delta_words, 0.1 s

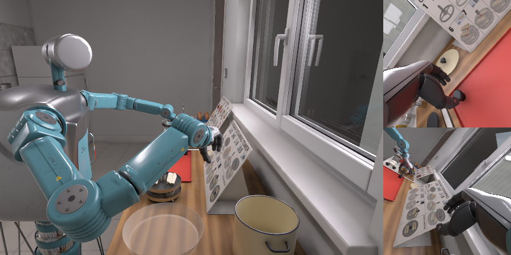R 69 301 710, 22 90 38, 45 -44 78, 40, tips 15 19 124, 21 74 125, 4 75 125. L -34 494 1314, 2 100 7, -100 2 9, 46, tips 15 -16 125, 21 -77 126, 4 -77 125. Base. Camera 573, 0 29 96, 100 -1 0

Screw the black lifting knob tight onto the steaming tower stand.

R right 0 open 1t500500500i500500500m500500500 L down 7 away 4 tipaway 0 open 1t500500500i500500500m500500500
